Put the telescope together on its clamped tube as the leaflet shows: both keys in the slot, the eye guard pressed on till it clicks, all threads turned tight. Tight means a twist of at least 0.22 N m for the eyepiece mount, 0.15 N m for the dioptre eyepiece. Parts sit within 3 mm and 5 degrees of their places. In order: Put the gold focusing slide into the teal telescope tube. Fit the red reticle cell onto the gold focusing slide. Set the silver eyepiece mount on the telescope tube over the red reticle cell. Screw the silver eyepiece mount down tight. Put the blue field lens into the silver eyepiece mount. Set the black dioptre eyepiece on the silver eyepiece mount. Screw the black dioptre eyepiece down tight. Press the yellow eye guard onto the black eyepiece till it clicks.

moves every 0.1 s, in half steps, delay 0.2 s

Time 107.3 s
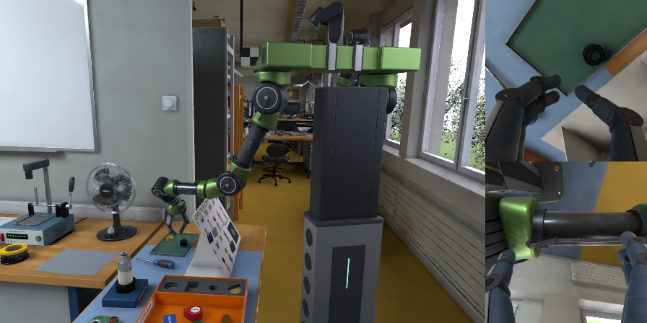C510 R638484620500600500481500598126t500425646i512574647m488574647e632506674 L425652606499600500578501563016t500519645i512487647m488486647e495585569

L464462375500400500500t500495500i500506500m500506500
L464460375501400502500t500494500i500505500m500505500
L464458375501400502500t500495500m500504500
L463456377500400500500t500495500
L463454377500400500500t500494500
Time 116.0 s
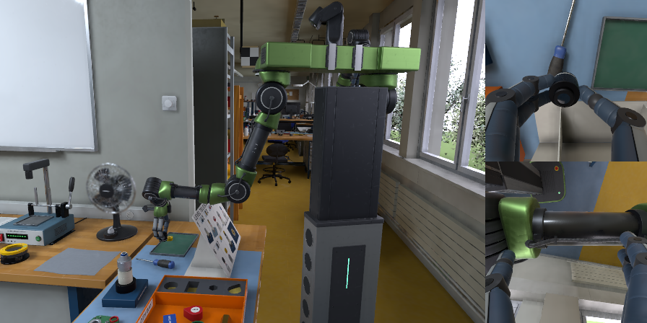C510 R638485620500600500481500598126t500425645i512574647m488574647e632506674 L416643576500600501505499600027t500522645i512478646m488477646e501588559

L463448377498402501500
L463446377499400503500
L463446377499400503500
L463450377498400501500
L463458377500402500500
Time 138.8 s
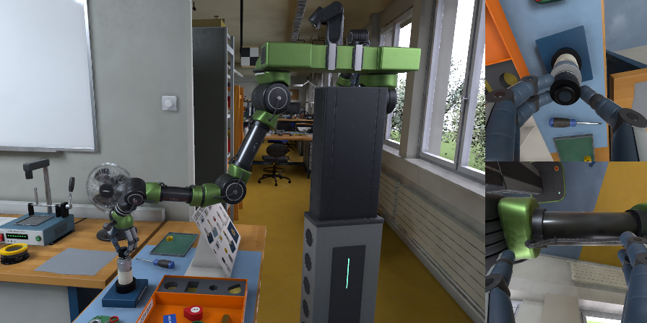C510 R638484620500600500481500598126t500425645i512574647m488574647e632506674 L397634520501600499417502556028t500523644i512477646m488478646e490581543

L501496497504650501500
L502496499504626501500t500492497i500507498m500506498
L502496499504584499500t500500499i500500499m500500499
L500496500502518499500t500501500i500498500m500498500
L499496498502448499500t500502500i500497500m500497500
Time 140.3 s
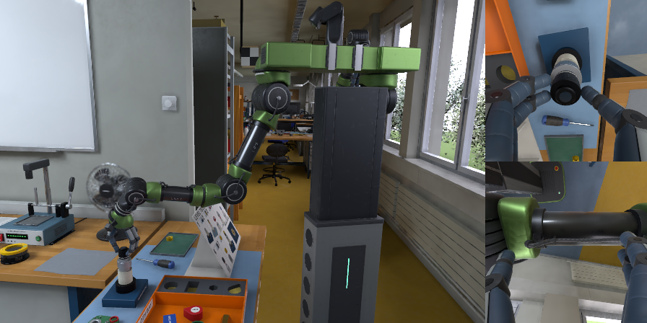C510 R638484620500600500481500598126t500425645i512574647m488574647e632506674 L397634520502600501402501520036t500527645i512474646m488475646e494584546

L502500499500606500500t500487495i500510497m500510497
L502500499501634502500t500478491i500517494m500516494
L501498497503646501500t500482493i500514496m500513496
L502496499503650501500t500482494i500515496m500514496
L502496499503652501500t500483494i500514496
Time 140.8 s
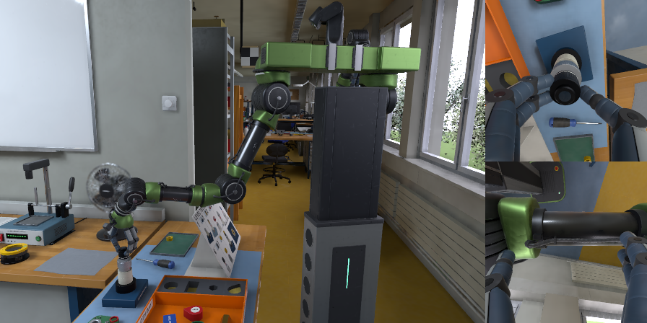C510 R638484620500600500481500598126t500425645i512574647m488574647e632506674 L397634520501600499412502548028t500523644i512477646m488478646e492583544

L502496499504650501500m500513496
L502496499504626501500t500491497i500507498m500507498
L502496499504582501500t500499500i500501500m500501500
L501496497502518499500t500501500i500499500m500499500
L499496498502448499500t500502500i500497500m500497500
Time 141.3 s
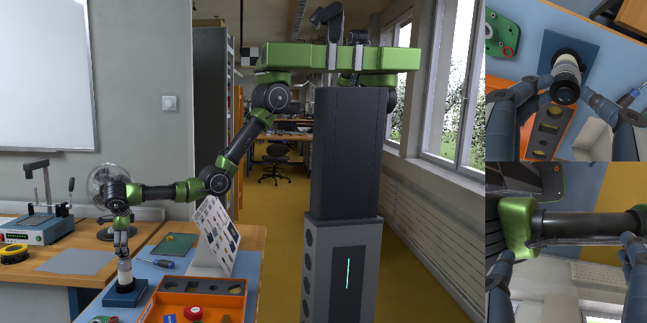C510 R638485620500600500481500598126t500425645i512574647m488574647e632506674 L398634520500600499500501600029t500523644i512477646m488478646e476571536

L499498498500396500500t500502500
L502498499500366500500
L504498499502354499500
L504496499503352501500i500499500m500499500
L502496499501350502500t500501500i500499500m500498500
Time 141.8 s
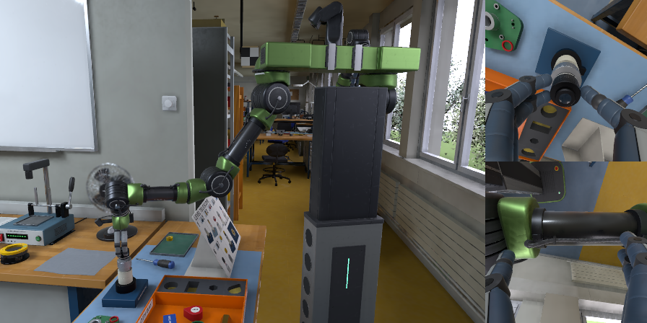C510 R638484620500600500481500598126t500425645i512574647m488574647e632506674 L397634520501600499465501594035t500527645i512474646m488475646e482576538

L502498499499350503500
L500498500499376504500t500497501i500504501m500504501
L500496500499420504500m500504501
L499496498499486504500i500504500m500504500
L502498499499554503500t500496499i500503499m500503499
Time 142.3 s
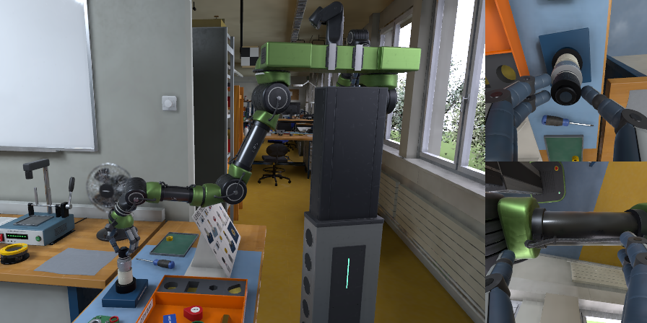C510 R638485620500600500481500598126t500425645i512574647m488574647e632506674 L397634520502600501402502519036t500527645i512474646m488474646e494584546

L502498499500606500500t500491496i500507497m500507497
L502498499500634500500t500490496i500508497
L501498497501646502500t500491497i500507498
L502496499503650501500t500488496i500509497m500507498
L502496499503650501500t500484495i500512496m500511497
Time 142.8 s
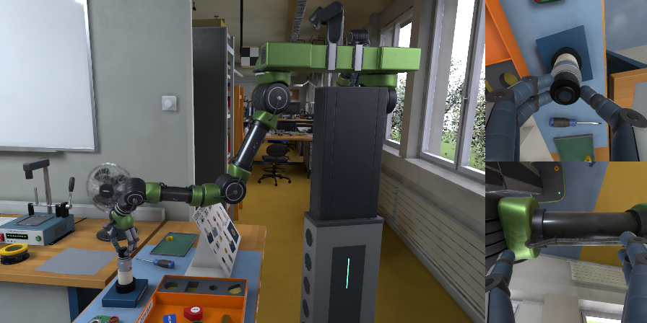C510 R638484620500600500481500598126t500425645i512574647m488574647e632506674 L397634520501600499412502548029t500524644i512477646m488478646e492583544

L502496499504650501500t500483494i500513496m500512497
L502494499504626501500t500482494i500515496m500514496
L502494499504582499500
Li500514496m500513496
L502494499502516499500t500483494
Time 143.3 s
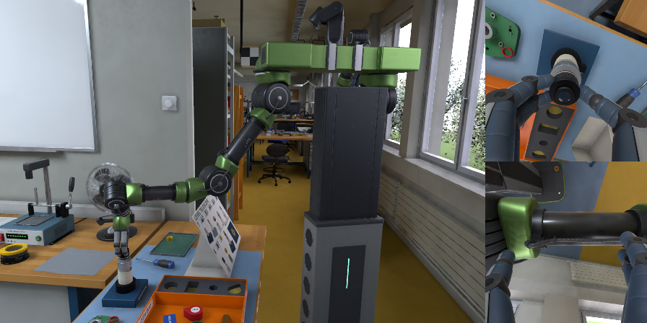C510 R638485620500600500481500598126t500425645i512574647m488574647e632506674 L398634520500600499500501600028t500523644i512477646m488478646e476571536

Lt500484495i500513496m500512497
hold
hold
L501496497t500489497i500509498m500508498
L499496498500492500500t500496499i500503499m500503499
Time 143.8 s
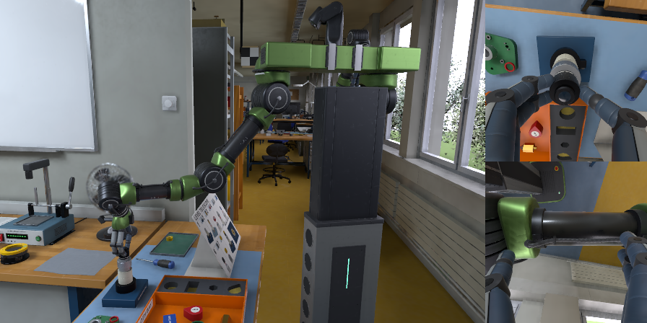C510 R638484620500600500481500598126t500425645i512574647m488574647e632506674 L398634520500600500511500599028t500523645i512477646m488478646e475570536

L499496498500454500500t500501500i500499500m500499500
L499498498500410500500t500502500i500498500m500498500
L501498497500376500500t500503500i500497500m500497500
L504498499500358500500
L504498499501352502500
L502498499501350502500t500501500i500499500m500499500
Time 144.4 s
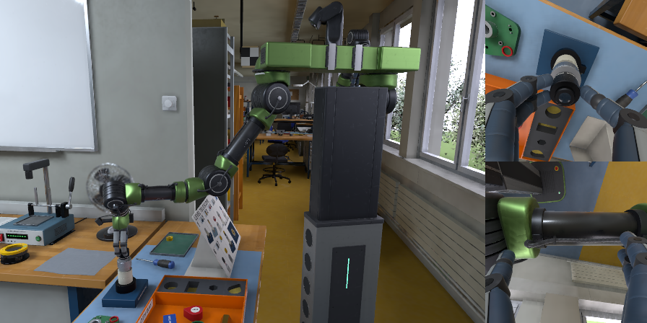C510 R638484620500600500481500598126t500425645i512574647m488574647e632506674 L397634520501600499465501594035t500526645i512475646m488474646e483577539

L502498499501352504500t500501500i500499500m500499500
L500498500499360504500t500497500i500504500m500504500
L500498500499396504500i500503499m500503499
L500496500499448504500t500486496i500511497m500511497
L501498497499520503500t500498500i500502500m500502500
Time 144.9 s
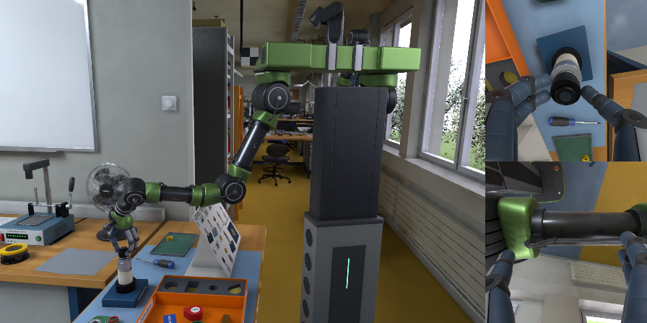C510 R638485620500600500481500598126t500425645i512574647m488574647e632506674 L397634520502600501404501528036t500527645i512474646m488474646e494584546

L504498499498582501500t500489497i500510498m500509498
L504498499500624500500t500481493i500517495m500515496
L502498499500642500500t500479491i500518494m500516495
L502498499503648501500t500480492i500516495m500514496
L502496499503650501500t500483494i500514496m500513497
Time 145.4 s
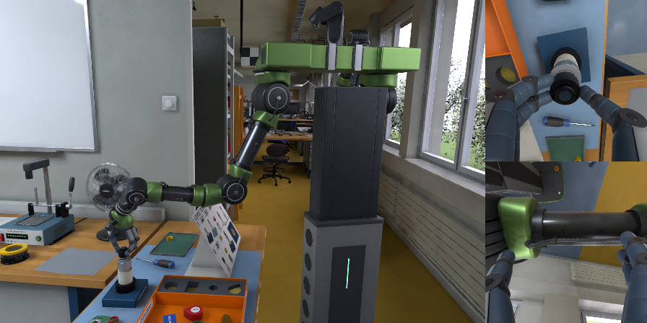C510 R638485620500600500481500598126t500425645i512574647m488574647e632506674 L397634520501600499412501548028t500523645i512478646m488479646e491582543

L501496497504652501500t500484495m500512497
L502496499504644501500t500488496i500510497m500509497
L502496499504606501500t500496499i500504499m500503499
L502496499504554501500t500501500i500499500m500499500
L499498498502480499500t500502500i500498500m500498500
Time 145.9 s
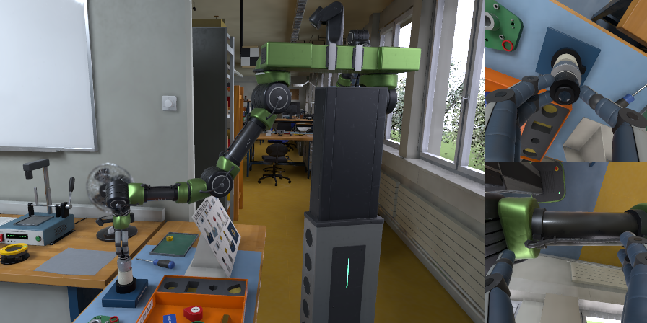C510 R638485620500600500481500598126t500425645i512574647m488574647e632506674 L398634520500600499494501600029t500523644i512477646m488478646e477572537

L499498498500418500500t500502500i500497500m500497500
L502498499499378498500
L504496501500360500500
L504496499503354501500
L502498499501352502500t500501500i500499500m500499500
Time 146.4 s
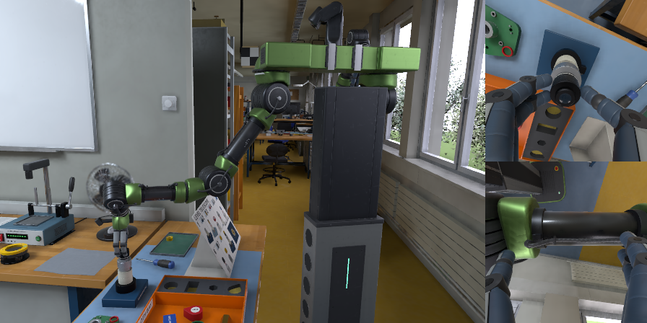C510 R638484620500600500481500598126t500425645i512574647m488574647e632506674 L397634520501600499464501593035t500526645i512474646m488475646e484577539

L502498499501350504500i500499500m500498500
L500498500499358504500t500497500i500504500m500503500
L499498498499396504500t500497500i500503500m500503500
L499496498499448504500t500487496i500511497m500511497
L501498497499522503500t500477491i500518494m500518494
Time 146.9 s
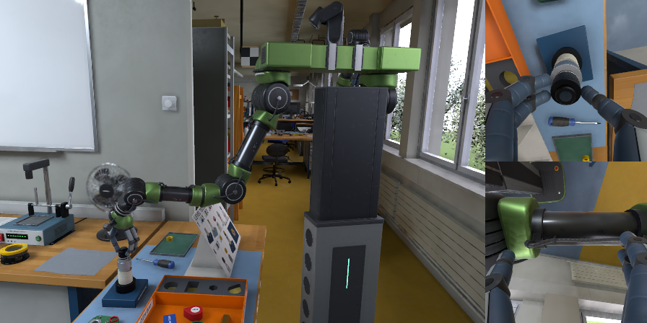C510 R638485620500600500481500598126t500425645i512574647m488574647e632506674 L397634520502600500404501528036t500527645i512474646m488474646e494584546

L504498499500582500500t500476490i500520493m500519493
L504496499500624500500m500518494
L504496499501642502500t500479492i500518494m500517495
L502496499501648502500t500480492i500517494m500516495
L502496499503650501500t500481493i500516495m500515496
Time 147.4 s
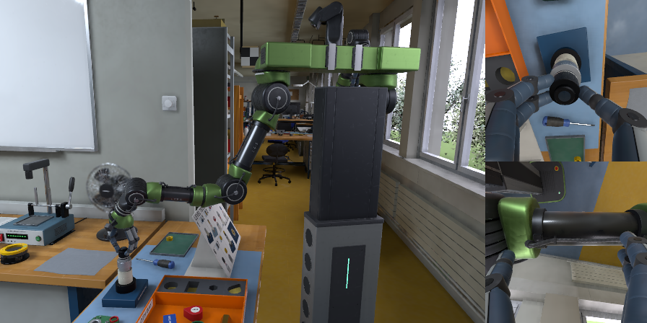C510 R638484620500600500481500598126t500425645i512574647m488574647e632506674 L397634520501600500412501548028t500523644i512478646m488478645e491582543

L502496499503652501500
L502496499504644501500t500486496i500512497m500511497
L502496499504606501500t500495499i500504499m500504499
L501496497504554499500t500501500i500499500m500499500
L499496498502480499500t500502500i500498500m500498500
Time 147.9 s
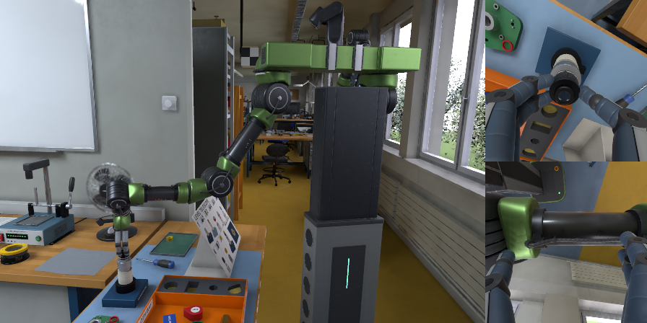C510 R638485620500600500481500598126t500425645i512574647m488574647e632506674 L398634520500600499485501599028t500523644i512477646m488478646e479574538

L499498498500420500500i500498500m500498500
L502498499500378500500
L504498499500360500500
L504496499503354501500
L502496499501352502500
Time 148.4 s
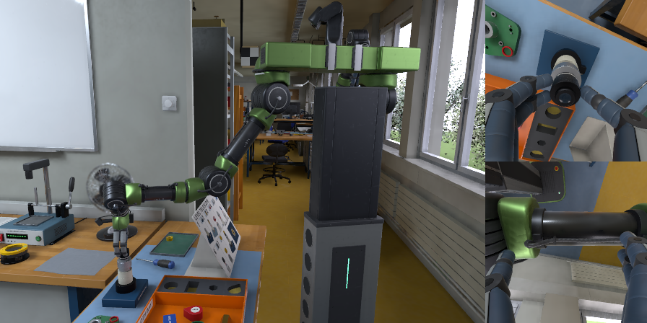C510 R638484620500600500481500598126t500425645i512574647m488574647e632506674 L397634520501600499464501593034t500526644i512475646m488475646e484577539

L502498499501350502500
L500498500501358504500t500502501i500503501m500503501
L500498500499396504500t500494499i500505499m500505499
L500496500499448504500t500482494i500514496m500514496
L502496499499522503500t500472488i500522492m500522492
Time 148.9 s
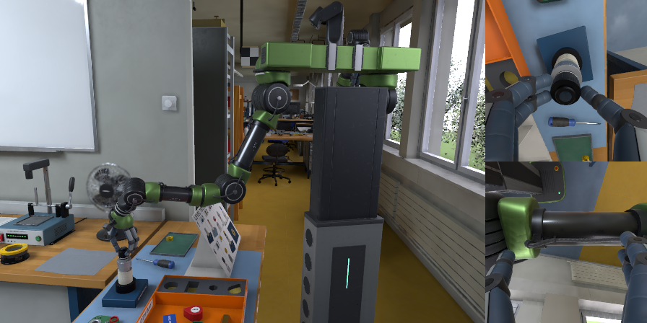C510 R638485620500600500481500598126t500425645i512574647m488574647e632506674 L397634520502600500402501519034t500527645i512476647m488476647e495584547

L502496499500582500500t500479492i500518494m500518494
L502496499500624500500t500484494i500514495m500514495
L502496499503642501500t500485495i500513496m500513496
L502496499503648501500
L502496499503650501500t500486495
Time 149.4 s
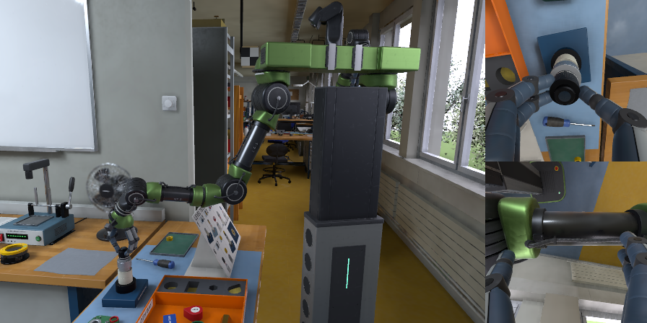C510 R638484620500600500481500598126t500425645i512574647m488574647e632506674 L397634520501600499408502539028t500523644i512478646m488478646e493583545

L502496499503650501500i500512496m500512496
L502496499504644501500
L502494499504604501500
L502494499504560499500
hold
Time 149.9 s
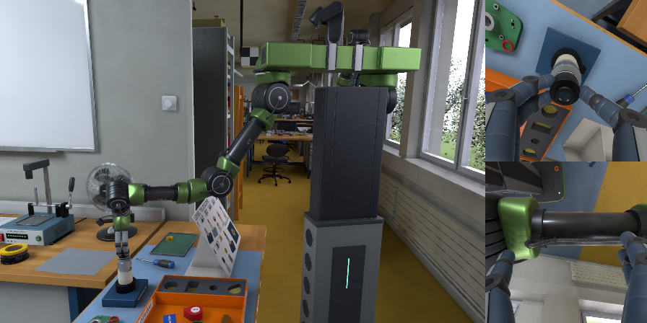C510 R638485620500600500481500598126t500425645i512574647m488574647e632506674 L398634520500600499494501600028t500523644i512478646m488478646e477572537

hold
hold
hold
Lt500492498i500506498m500507498
L501496497500494500500t500501500i500501500m500501500
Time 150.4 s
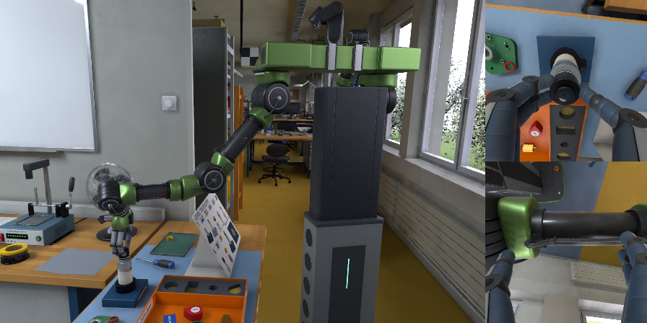C510 R638484620500600500481500598126t500425645i512574647m488574647e632506674 L398634520500600500511500599028t500523644i512478646m488478646e475570536

L499496498500456500500t500502500i500499500m500499500
L499496498500410500500t500502500i500497500m500498500
L502498499500374500500t500501500m500498500
L504498499501358502500i500498500
L504498499501352502500
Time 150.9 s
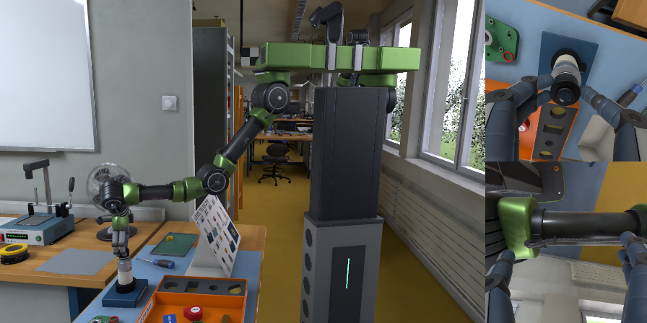C510 R638484620500600500481500598126t500425645i512574647m488574647e632506674 L397634520501600499483501599033t500526644i512476646m488475646e477572537

L504498499501352502500i500498500m500499500
L502498499501352502500t500501500m500498500
L500498500499358504500t500498501i500504500m500504500
L500498500499396504500i500504500
L500498500499448504500t500497501i500504500
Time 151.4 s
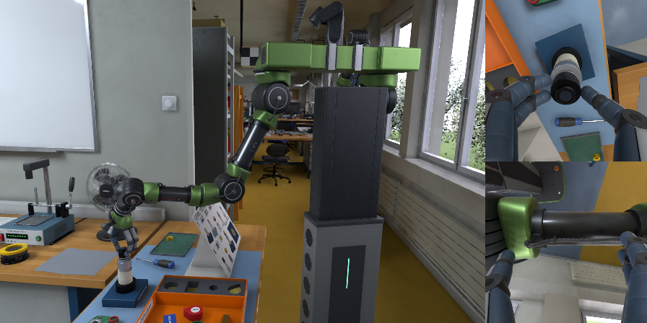C510 R638485620500600500481500598126t500425645i512574647m488574647e632506674 L397634520502600500404502528036t500527645i512474646m488474647e494584546

L502498499499522503500t500497499i500503499m500503499
L502498499500582500500t500488496i500510497m500510497
L502498499500624500500t500480492i500516495m500516495
L501498497501642502500t500483494i500514496m500514496
L502496499503648501500t500483494
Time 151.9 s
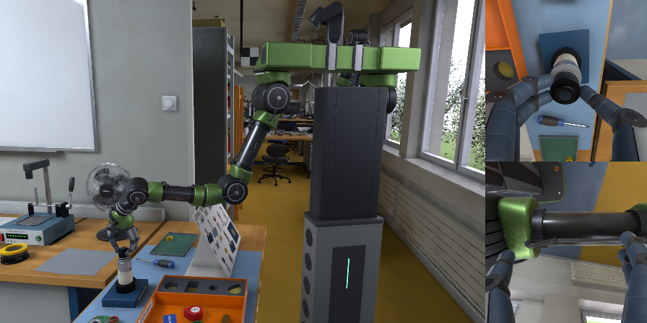C510 R638485620500600500481500598126t500425645i512574647m488574647e632506674 L397634520501600500405501530029t500524645i512477646m488478646e495584546

L502496499503650501500t500485495m500512496
L502496499503650501500i500512496
L502496499504644501500t500489497i500509498m500509498
L500496500504604501500t500496499i500503499m500503499
L500496500504554499500t500501500i500499500m500499500
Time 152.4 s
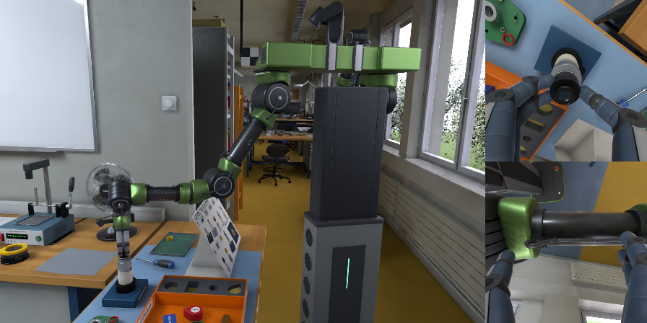C510 R638485620500600500481500598126t500425645i512574647m488574647e632506674 L398634520500600498485501599028t500523644i512478646m488478646e479574538

L499496498502480499500t500502500i500498500m500498500
L499496498500418500500t500503500i500497500m500497500
L501498497500376500500
L504498499502360499500m500499500
L504496501503354501500m500498500
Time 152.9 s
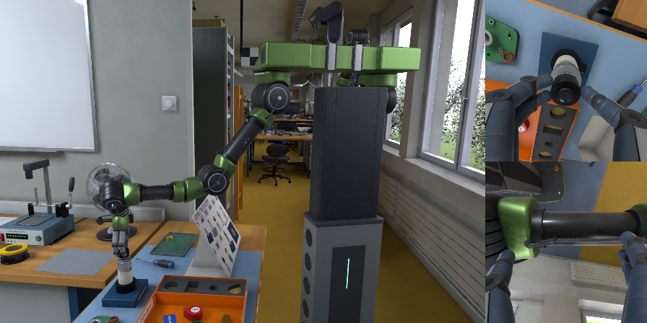C510 R638484620500600500481500598126t500425645i512574647m488574647e632506674 L397634520500600499474501596035t500527645i512474646m488474646e481575538

L504496499501352502500t500501500i500499500
L502498499501350502500i500499500
L500498500499358503500t500498501i500503500m500504500
L497498499499396504500t500497501i500504500
L498498501499448504500t500496500m500505500
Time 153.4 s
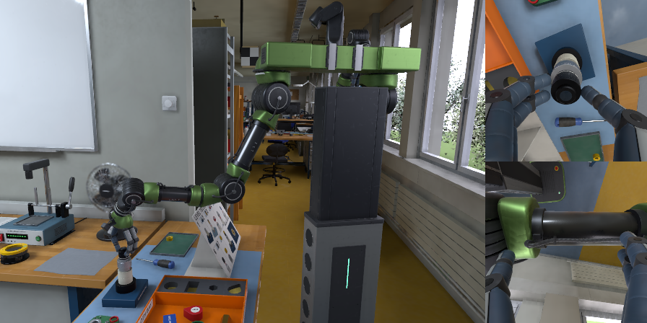C510 R638485620500600500481500598126t500425645i512574647m488574647e632506674 L398634520502600501404502528037t500527645i512474646m488473646e494584546

L501498497499522503500t500495500i500504500m500504500
L504498499498582501500t500492498i500506499m500506499
L502498499500624500500t500481492i500515495m500515495
L502498499501642502500t500473487i500521492m500521492
L502498499503648501500t500476489i500518493m500518493
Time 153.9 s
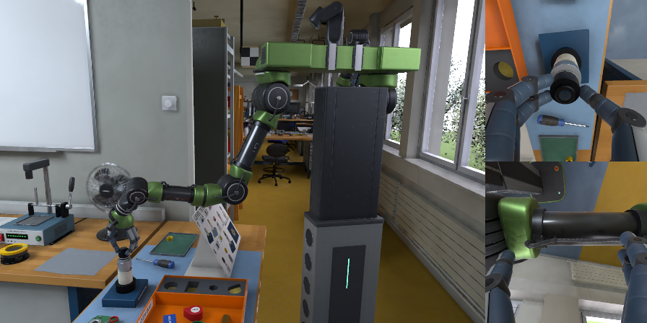C510 R638485620500600500481500598126t500425645i512574647m488574647e632506674 L397634520501600499408501539029t500523645i512477646m488478646e493583545

L501496497503650501500t500478491i500518494
L501496497503650501500
L501496497504644501500t500483494i500513496m500513496
L502494499504606501500t500494498i500505499m500505499
L499496498504554499500t500501500i500499500m500499500
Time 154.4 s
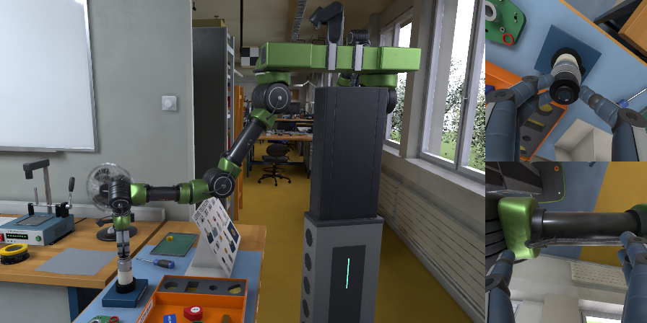C510 R638485620500600500481500598126t500425645i512574647m488574647e632506674 L398634520500600498485502599027t500522644i512478646m488478646e479574538

L499496498502482499500t500502500i500498500m500498500
L499496498500420500500t500502500i500497500m500497500
L504496499500380500500t500501500
L504496501503360501500
L504496501503354501500
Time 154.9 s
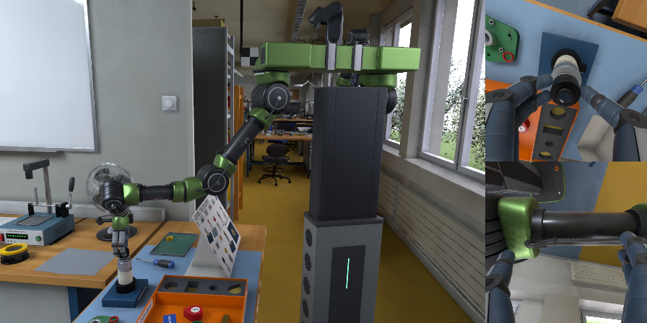C510 R638484620500600500481500598126t500425645i512574647m488574647e632506674 L397634520500600499474501597034t500526645i512474646m488474646e481575538

L502498499501352502500
L501498497501352502500
L499498498499360503500t500501501i500503500m500504500
L499498498499398504500i500504500
L500498500499450504500i500504500m500504500
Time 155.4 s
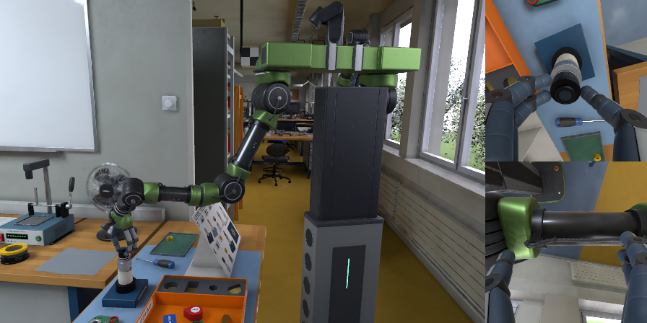C510 R638485620500600500481500598126t500425645i512574647m488574647e632506674 L397634520502600500404502529035t500526645i512474646m488475646e493583545

L502498499499522503500t500499500i500499500m500501500
L503498501500582500500t500487496i500509498m500510497
L502498499500622500500t500475490i500518494m500519493
L501498497503640501500t500469485i500525490m500524490
L501496497503648501500t500472487i500523491m500521492
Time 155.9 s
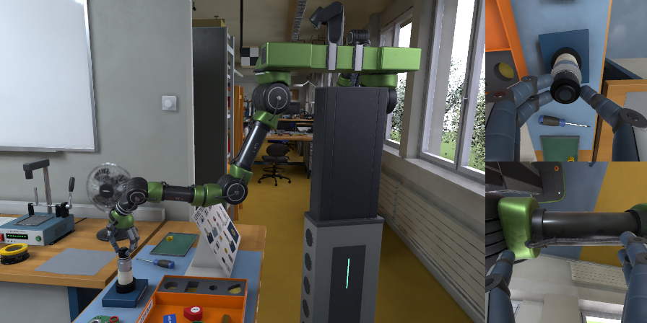C510 R638485620500600500481500598126t500425645i512574647m488574647e632506674 L397634520501600499408501540028t500523644i512477646m488479646e493583545

L501496497503650503500t500473488m500522492
L501496497503652503500t500474489
L499496498504644501500m500521492
L500494500504608501500i500522492
Lt500474489m500520493
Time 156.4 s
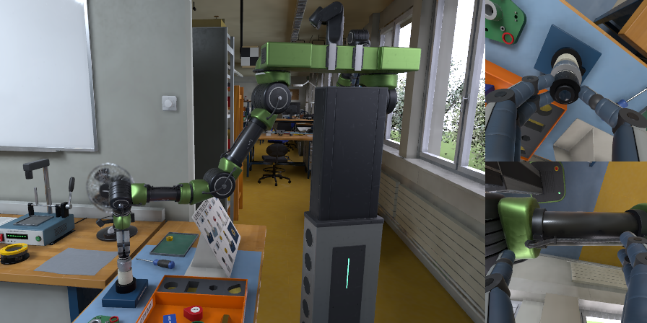C510 R638485620500600500481500598126t500425645i512574647m488574647e632506674 L398635520500600499483501599027t500523644i512478646m488480646e480574538

hold
Lt500475489m500516494
Lt500476490m500515495
Li500522492m500514495
Lt500488496i500512497m500507498
